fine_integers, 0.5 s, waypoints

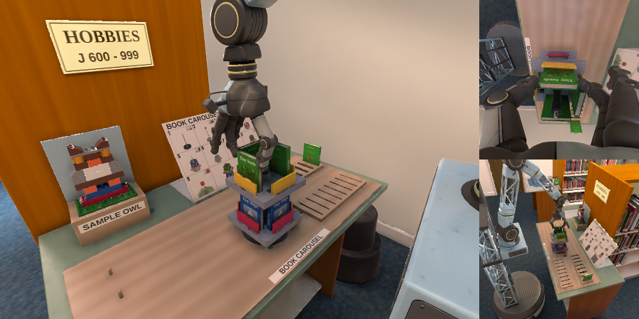R 518 63 264, -1 -3 -100, 99 -15 -1, 73, tips 0 -50 176, 30 98 176, 0 46 178, -30 98 175. Camera 182 450 499, 62 -66 -43, -74 -67 -5
51803,6262,26359,23733,20369,-376,7264,0,-4978,17562,3034,9776,17564,0,4616,17778,-3034,9817,17537

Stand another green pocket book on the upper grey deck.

51790,6227,26272,23584,20426,-388,8854,0,-5986,17558,3034,11076,16764,0,5586,17772,-3034,11075,16777
